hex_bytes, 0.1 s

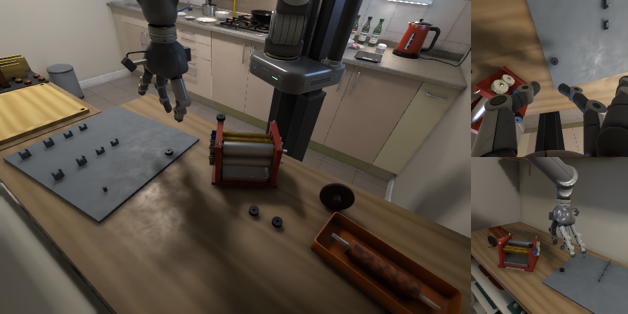R -153 309 556, 0 100 0, -66 0 75, 34, tips 0 -30 176, 30 125 157, 0 27 178, -30 125 156. Base. Camera 480, 4 65 76, 100 -7 0

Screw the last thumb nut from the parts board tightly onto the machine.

8458498F480C7F96DFC55800800800800800800800800800800800800800800800
